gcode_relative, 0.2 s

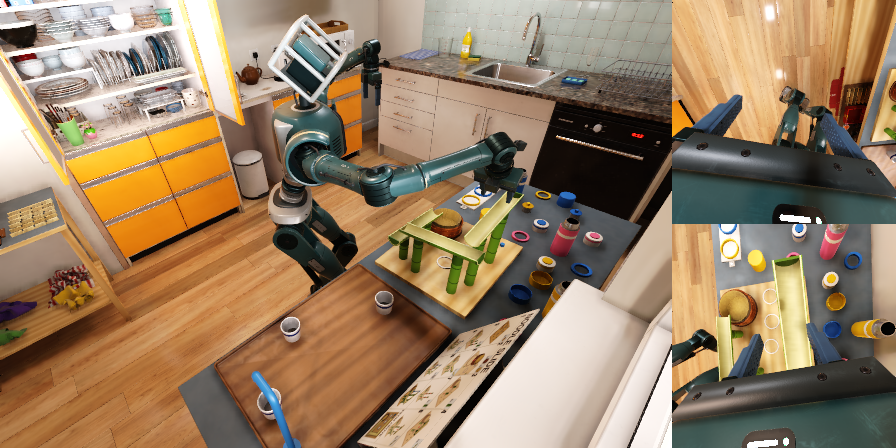R 585 -379 329, 31 35 -89, 74 -67 -1, 61. L 302 360 388, 1 0 -100, 34 -94 1, 110. Base. Camera 131 -1189 896, -2 79 -62, 100 -3 -6

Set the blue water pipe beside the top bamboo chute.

T1 G91 G1 X-35.0 Y-7.2 Z3.2 A1.1 B-0.9 C7.5 S61.1
